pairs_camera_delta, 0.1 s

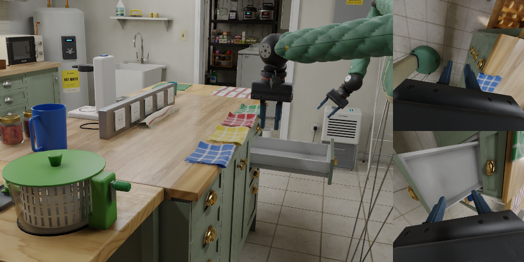R 687 -104 2083, -58 70 42, -74 -67 8, 61. L 208 -18 1104, -2 96 28, -94 -11 32, 28. Base. Camera 1400, 2 -96 -28

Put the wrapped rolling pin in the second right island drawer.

R: position x=-37 y=-25 z=-6 rotation rx=-1.9 ry=+1.4 rz=-5.0 | L: position x=+0 y=+0 z=+0 | base forward=+0 left=+0 turn_left=+0.0
